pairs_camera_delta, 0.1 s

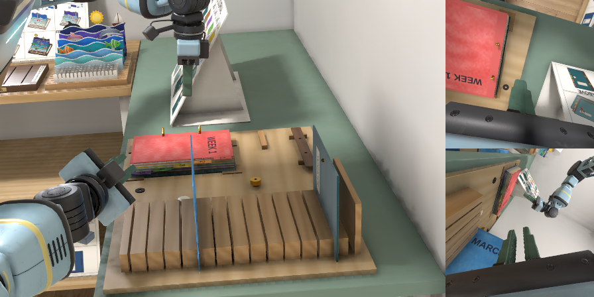R -166 29 1245, 30 -32 90, -66 -75 -4, 14. L -79 -129 1651, -4 93 37, -6 -38 92, 0. Base. Camera 628, -5 -92 -38

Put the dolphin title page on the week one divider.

R: position x=+11 y=+4 z=-33 rotation rx=-4.5 ry=-2.9 rz=-7.5 | L: position x=+0 y=+0 z=+0 rotation rx=+0.0 ry=+0.1 rz=-0.1 grip=+1 | base forward=+0 left=+0 turn_left=+0.0
